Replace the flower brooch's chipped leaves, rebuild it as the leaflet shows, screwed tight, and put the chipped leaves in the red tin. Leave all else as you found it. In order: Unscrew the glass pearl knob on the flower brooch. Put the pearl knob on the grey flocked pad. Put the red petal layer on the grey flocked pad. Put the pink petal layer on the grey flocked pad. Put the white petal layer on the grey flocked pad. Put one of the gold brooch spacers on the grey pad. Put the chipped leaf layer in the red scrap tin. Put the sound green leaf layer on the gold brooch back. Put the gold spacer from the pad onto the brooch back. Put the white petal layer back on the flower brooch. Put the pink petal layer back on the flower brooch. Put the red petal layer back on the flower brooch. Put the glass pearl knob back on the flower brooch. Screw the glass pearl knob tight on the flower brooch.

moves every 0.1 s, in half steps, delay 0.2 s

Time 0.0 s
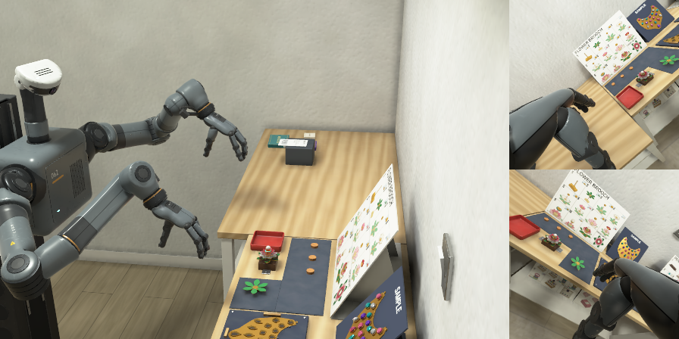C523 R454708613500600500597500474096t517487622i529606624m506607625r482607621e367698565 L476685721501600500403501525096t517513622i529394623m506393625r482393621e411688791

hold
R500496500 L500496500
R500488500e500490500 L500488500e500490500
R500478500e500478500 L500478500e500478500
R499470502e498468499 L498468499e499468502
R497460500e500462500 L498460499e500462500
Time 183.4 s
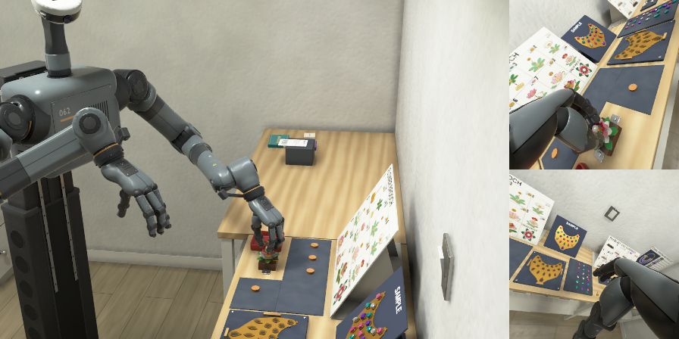C523 R441656550500600500584500445096t517487622i529606623m506607625r482607621e339645547 L508727650499600500419499558019t517471624i525435625m506435625r487459566e442681741

L508498499502386497500e490528384
L507498500502386497500
L507498500502386497500
L506498499502386497500e514484377
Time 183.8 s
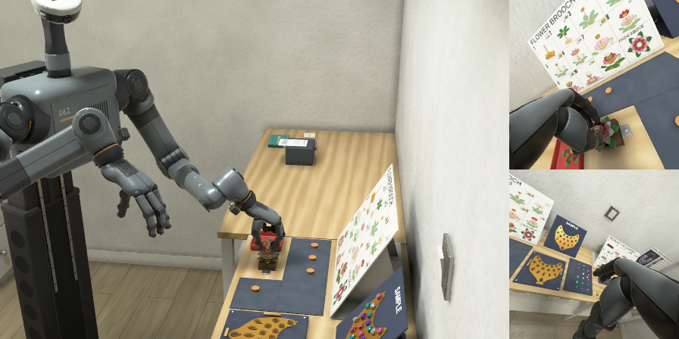C523 R441656550500600500584500445096t517487622i529606623m506607625r482607621e339645547 L509727650499600499403499477019t517471624i525435625m506435625r487459566e435691719

L504496501504392498500
L506494502501402498500e503466379
L504496501501410498500e487454367
L496504499503432500500e492454395
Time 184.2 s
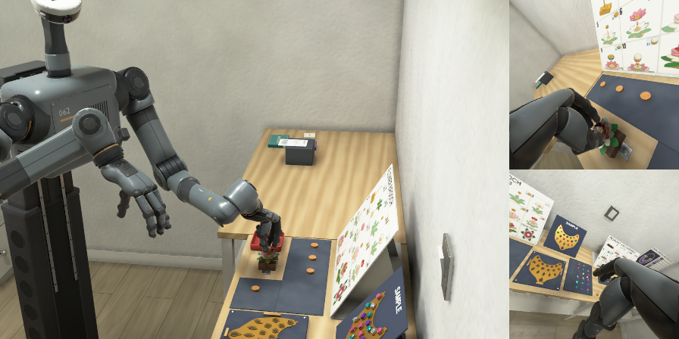C523 R441656549500600500584500445096t517487622i529606623m506607625r482607621e339645547 L510727650500600500452500412019t517471624i525435625m506435625r487459566e437689693

L492508497503456500500e500464438
L497504500503476500500e504480471
hold
L500500500
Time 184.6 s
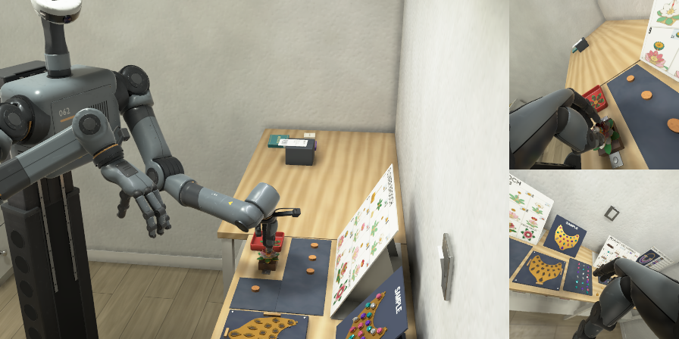C523 R441656549500600500584500445096t517487622i529606623m506607625r482607621e339645547 L511727650500600500503500400019t517471624i525435625m506435625r487459566e435680672

hold
hold
hold
Lt500495500i500504500m500504500
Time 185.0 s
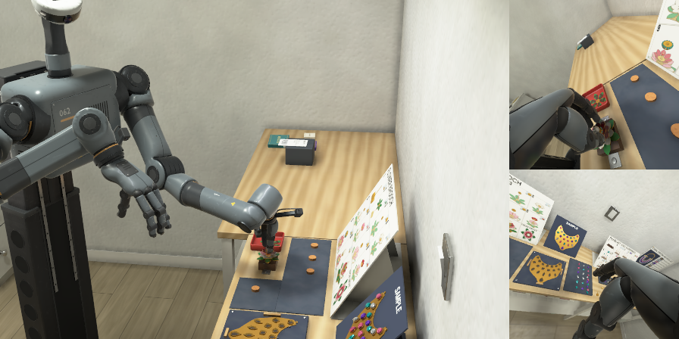C523 R441656550500600500584500445096t517487622i529606623m506607625r482607621e339645547 L511728650500600501506501400019t517471624i525435625m506435625r487459566e436679671

Lt500494500i500505500m500505500
Lt500494500m500505500
Lt500494500i500505500m500505500
Lt500495500i500505500m500505500
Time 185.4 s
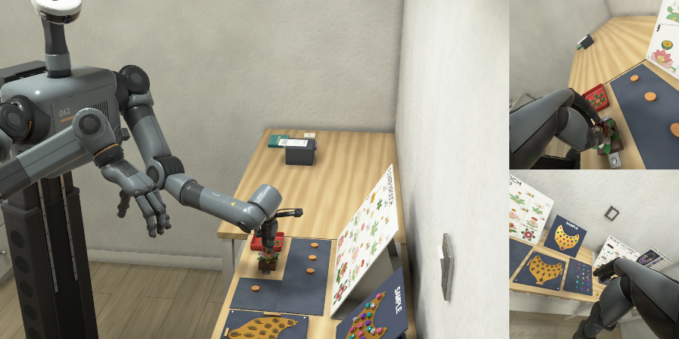C523 R441656550500600500584500445096t517487622i529606623m506607625r482607621e339645547 L511728650500600501506501400013t517468624i525438625m506438625r487459566e436679671

Lt500499500i500505500m500505500
Li499505500m500500499
Lt500498499i500503500m500502499
Lt500491497i500501499m500503498
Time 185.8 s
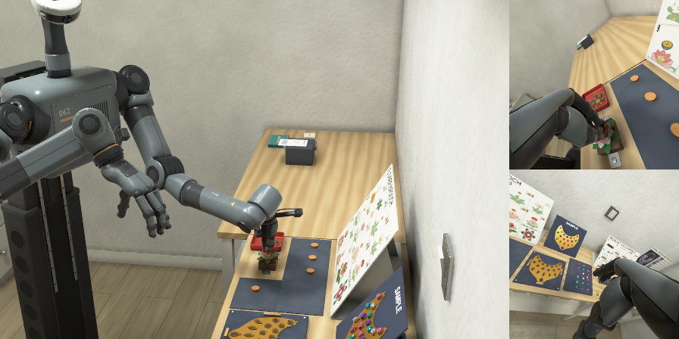C523 R441656550500600500584500445096t517487622i529606623m506607625r482607621e339645547 L511727650500600501506501400005t517464625i524443625m506442625r487459566e436679671

Lt500490498i500501499m500504499r500500497
L500500500500510500500t500491498
L502500501499536502500i500502499m500504499r500500497e490528537
L502500501497562500500i500503499m500505498r500500497e489548576
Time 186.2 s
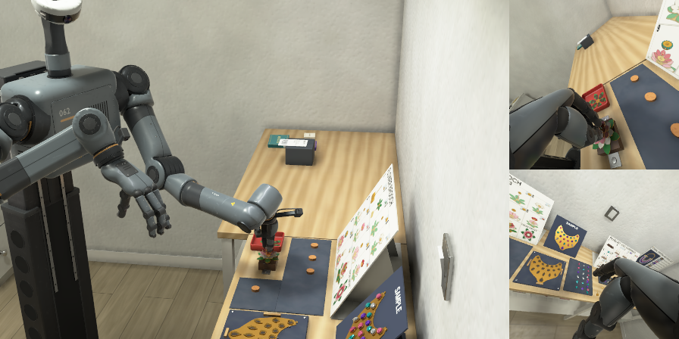C523 R441656550500600500584500445096t517487622i529606623m506607625r482607621e339645547 L511728650500600501506501400003t517463624i524444625m506442625r487459566e436679671

L499500502498586499500t501492498m500506498r500500497e492554610
L497502500500602500500t501491497e488548619
L496502499500608503500i500503499r500500497e485536617
L496502499499608502500t499491497e491522622
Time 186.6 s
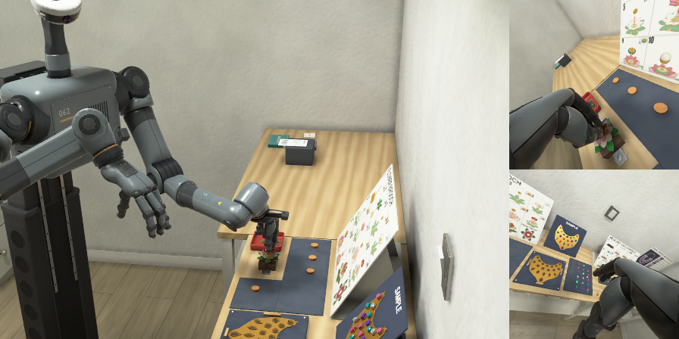C523 R441656549500600500584500445096t517487622i529606623m506607625r482607621e339645547 L511727650501600500463500407002t517462624i524445624m506443625r487459562e434688686

L496502499499608502500r500499497
L496500502499608502500
L496500502497608500500e507484613
L498500503496608502500r500499499
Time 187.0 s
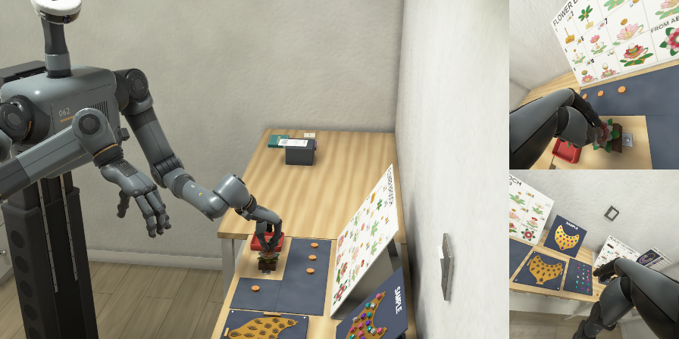C523 R441656550500600500584500445096t517487622i529606623m506607625r482607621e339645547 L510727649500600501407501464001t518462624i524445624m506443625r487459558e432693711

L499500502498608503500
L500500503497606500500
L500500503497606500500
L500500503498606503500
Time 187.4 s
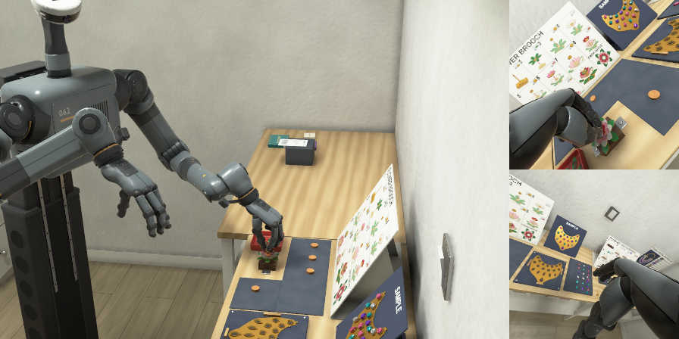C523 R441656550500600500584500445096t517487622i529606623m506607625r482607621e339645547 L509727650500600501410499544001t518462624i524445624m506443625r487458557e436687734

L503502502498604503500
L505504504498602503500
L505502504498602503500
L504502501498604503500
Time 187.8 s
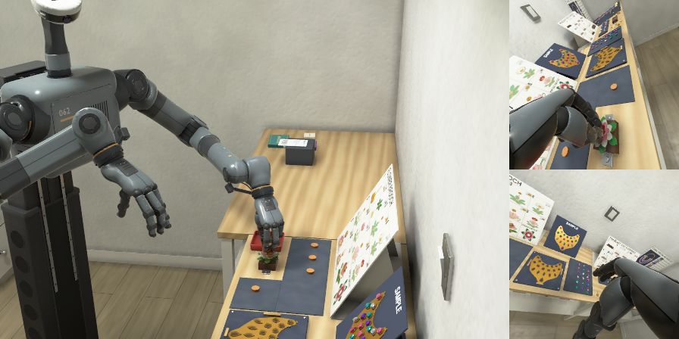C523 R441656550500600500584500445096t517487622i529606623m506607625r482607621e339645547 L509727650501600501470499595001t518462624i524445624m506443625r486458557e451671745

L503504500498606503500
L503504500499606502500
L503504500500608503500
L504504498500608503500
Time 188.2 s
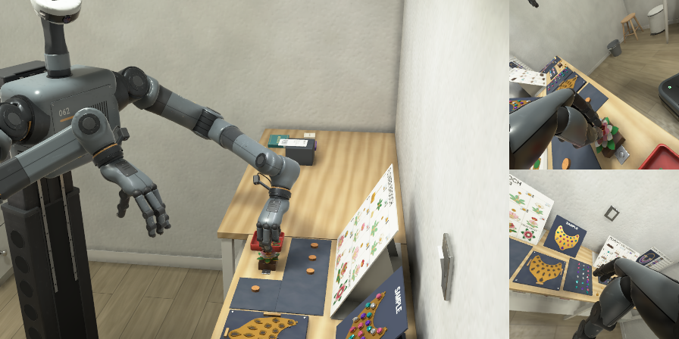C523 R441656550500600500584500445096t517487622i529606623m506607625r482607621e339645547 L509727650501600500547500589001t518462624i524445624m506444625r486458557e464663734

L502504497502608501500e529470388
L501502498502608501500
L503502500502608501500
L502502497502604501500
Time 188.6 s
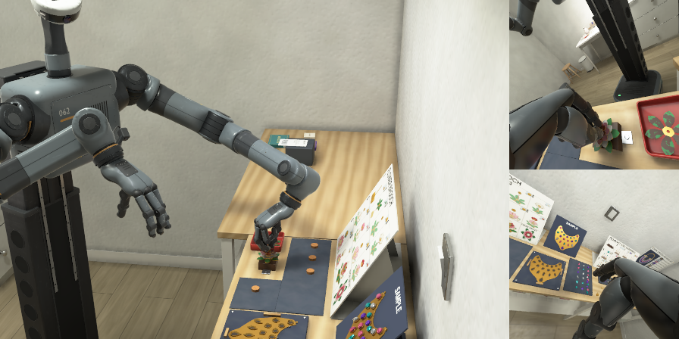C523 R441656550500600500584500445096t517487622i529606623m506607625r482607621e339645547 L510728651500600499596500527001t518462624i524445624m506444625r486458557e472658711

L501502498501590498500t497491497e507478456
L501502498501568498500e509472477
L500502500502536501500
L500502500
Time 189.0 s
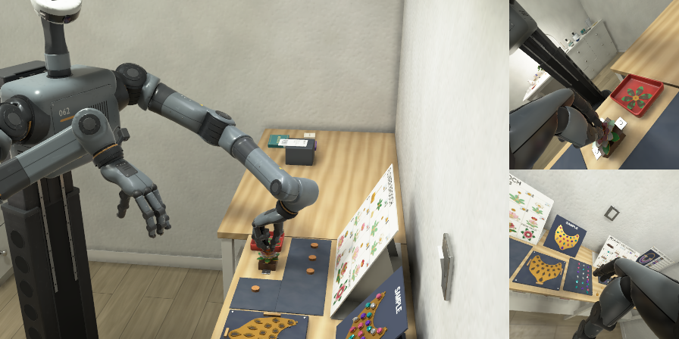C523 R441656549500600500584500445096t517487622i529606623m506607625r482607621e339645547 L510728650500600500588500453001t519462624i524445624m506444625r486458557e474654696

L501502498500502500500
hold
L500500500
hold
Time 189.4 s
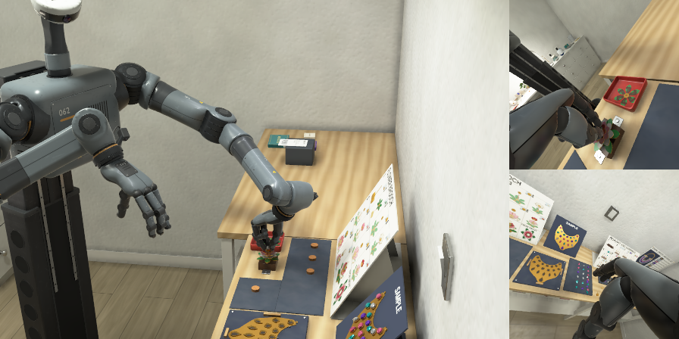C523 R441656550500600500584500445096t517487622i529606623m506607625r482607621e338645547 L510728650499600500579500439001t518462624i524445624m506444625r486458557e474652695

hold
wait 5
Lt496492497
Lt497495498i500502499m500503498
Lt499499500i500501500m500501500
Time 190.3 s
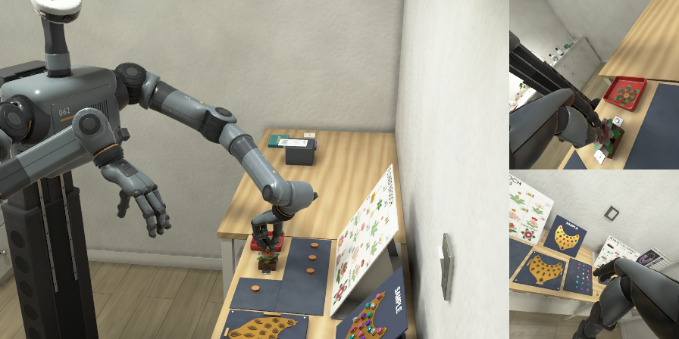C523 R441656550500600500584500445096t517487622i529606623m506607625r482607621e339645547 L510728650500600500579500439001t518462624i524445624m506444625r486458557e474652695

Lt500501500i500499500m500499500
Lt501501500i500498500m500498500
L500500500t500502500i500497500m500497500
Lt500502500i500497500m500497500
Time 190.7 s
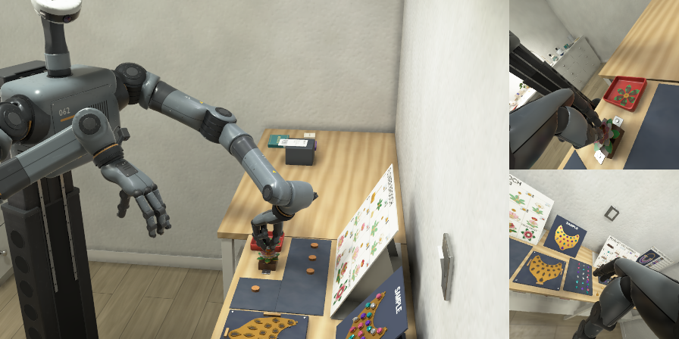C523 R441656550500600500584500445096t517487622i529606623m506607625r482607621e339645547 L510727650500600500579500439003t518464624i524445625m506443625r486458557e474652695

Lt499507500i501493500m500493500r500501502
Lt499510499i501492500m500492499r500501505
Lt499507499r500502506
Lm500497500r500501506
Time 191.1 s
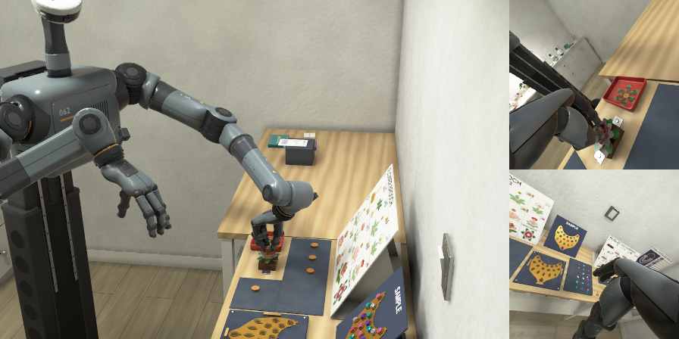C523 R441656550500600500584500445096t517487622i529606623m506607625r482607621e339645547 L510728650500600500579500439010t518467624i525441624m506439625r487458557e474652695

Li500498500r500501505
hold
Lr500500502
hold
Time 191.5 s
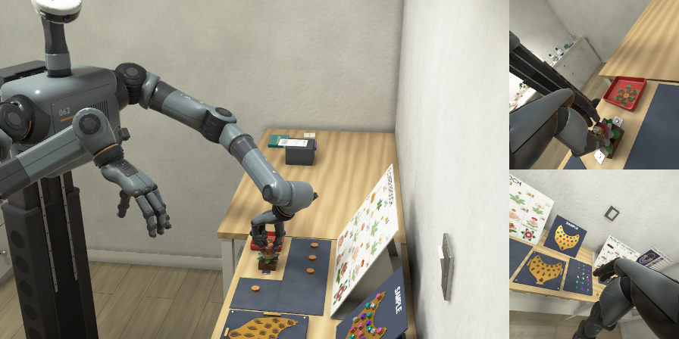C523 R441656550500600500584500445096t517487622i529606623m506607625r482607621e339645547 L510728650500600500579500439023t517473623i525434624m506433625r487460564e474652695

hold
L500494500t500504500i500495500m500496500
L500488500t500510500i501490500m500490500e506488505
L502478501t500515500i501485500m500485500
L502466501t500518500i502483500m500483500
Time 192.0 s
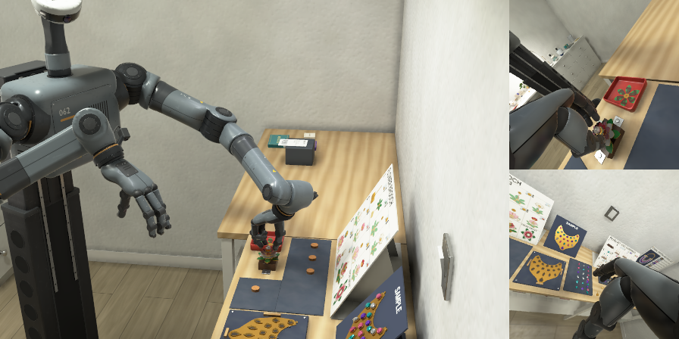C523 R441656550500600500584500445096t517487622i529606623m506607625r482607621e339645547 L510727650500600500579500439028t517475623i526431624m506431625r487460566e474652695

L500456500500492500500t500516500i501485500m500485500
L500452500500484500500m500490500
L500448500500474500500
L500446500500464500500
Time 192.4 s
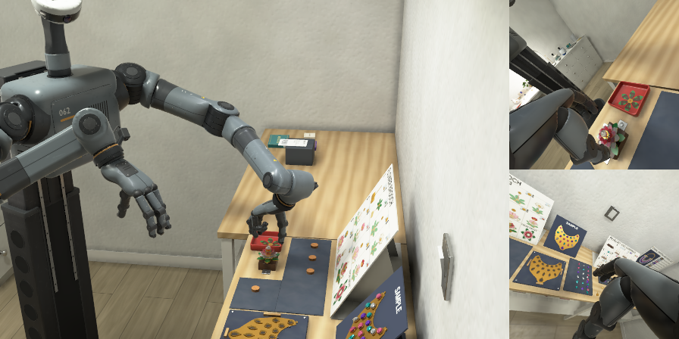C523 R441656550500600500584500445096t517487622i529606623m506607625r482607621e339645547 L510719650500600500582500442066t517495623i527411625m506412625r487460566e476648698

L500450500500452500500
L500454500502442501500
L502458501499432502500e506484546
L500466503499424502500
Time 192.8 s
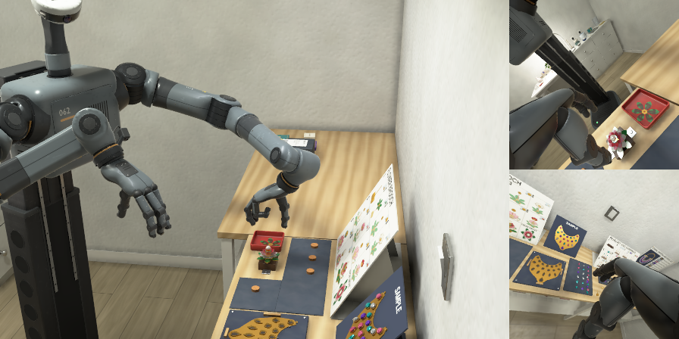C523 R441656550500600500584500445096t517487622i529606623m506607625r482607621e339645547 L510707650501600500596499471072t517498623i528409625m506409625r487460566e478645704

L496478505500418500500
L495488506500414500500
L493496510499410502500
L489500512499406502500e472486603
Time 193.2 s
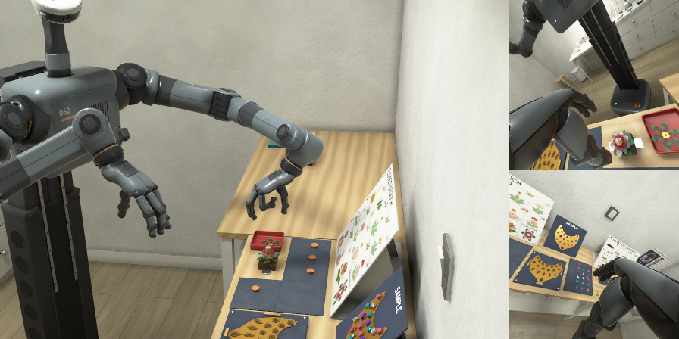C523 R441656550500600500584500445096t517487622i529606623m506607625r482607621e339645547 L510701650500600501596499529072t517498623i528409625m506409625r487460566e478643717

L487500515498404499500
L486500517498402499500
L483502517498404499500
L482502519500406497500
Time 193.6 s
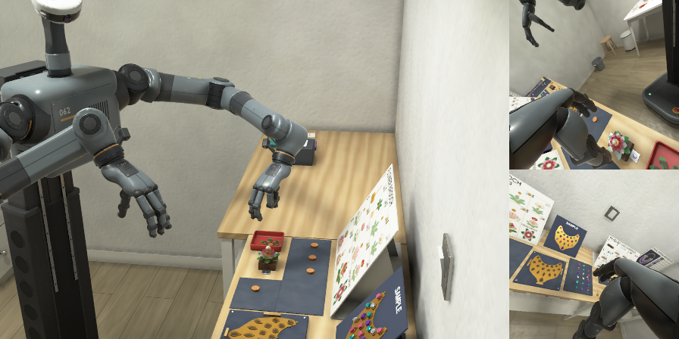C523 R441656550500600500584500445096t517487622i529606623m506607625r482607621e339645547 L508700653500600501552499585072t517498623i528409625m506409625r487460566e472640739

L482502519500414497500
L480502518498424499500
L480502518497426500500e462502539
L478502516498426499500
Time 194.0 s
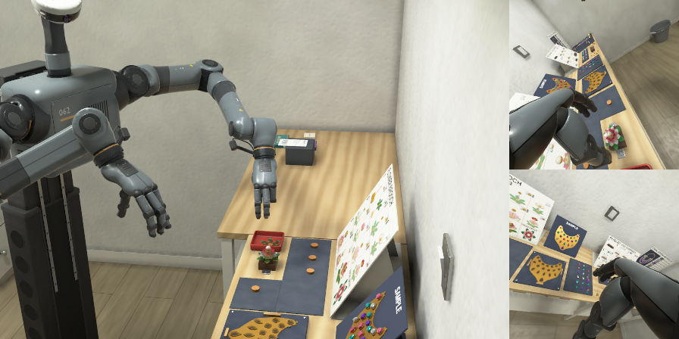C523 R441656550500600500584500445096t517487622i529606623m506607625r482607621e339645547 L504700657500600501486499599072t517498623i528409625m506409625r487460566e463630756

L480502518498428499500
L482502514498434499500
L486502512501444498500
L489502512501454498500
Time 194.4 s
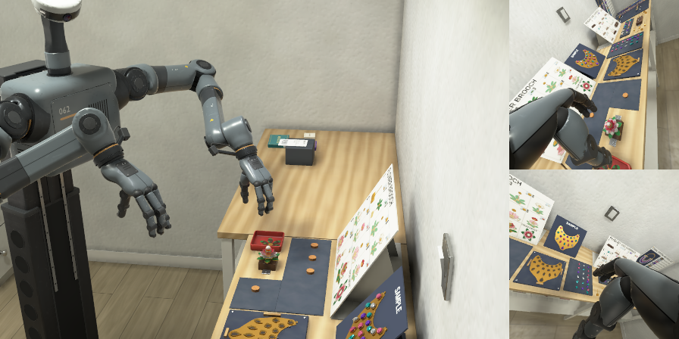C523 R441656550500600500584500445096t517487622i529606623m506607625r482607621e338644548 L499700661499600499436500577072t517498623i528409625m506409625r487460566e456632763

L491502509501466498500
L493502507500478500500
L495500504502488501500
L499500502
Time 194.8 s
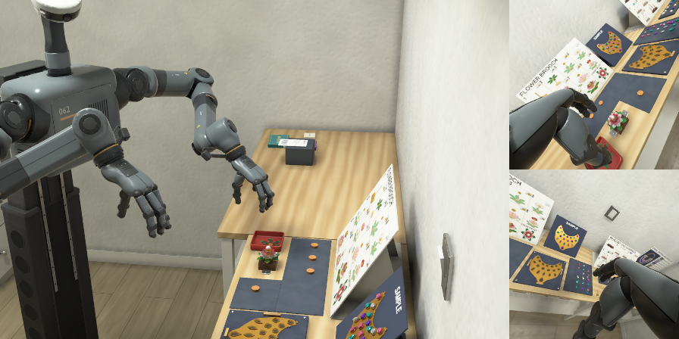C523 R441656550500600500584500445096t517487622i529606623m506607625r482607621e338644548 L497700663500600499415501553072t517498623i528409625m506409625r487460566e453639764

hold
hold
hold
hold
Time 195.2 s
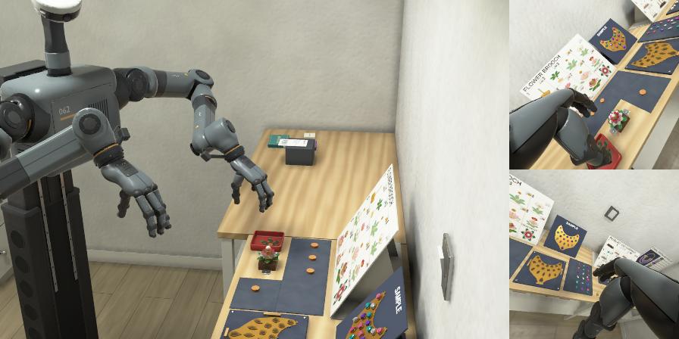C523 R441656550500600500584500445096t517487622i529606623m506607625r482607621e338644548 L497700663500600500414500550072t517498623i528409625m506409625r487460566e453640764

hold
hold
hold
hold
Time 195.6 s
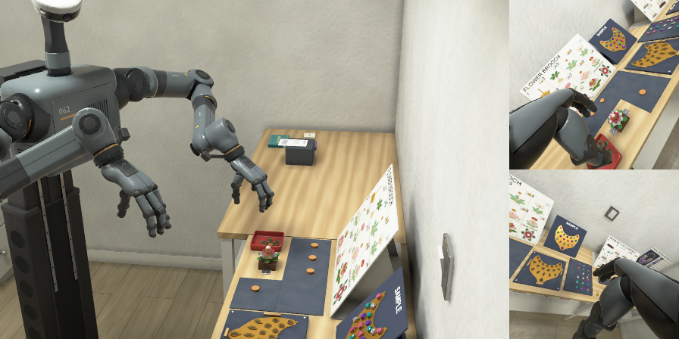C523 R441656550500600500584500445096t517487622i529606623m506607625r482607621e338644548 L497700663500600500414500550072t517498623i528409625m506409625r487460566e453640764

hold
hold
hold
hold
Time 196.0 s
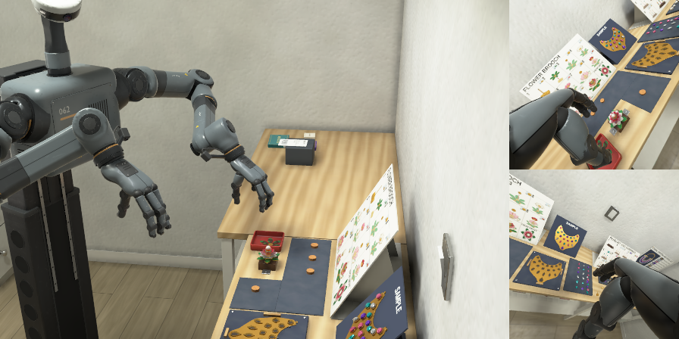C523 R441656550500600500584500445096t517487622i529606623m506607625r482607621e338644548 L497700663500600500414500550072t517498623i528409625m506409625r487460566e453640764

done
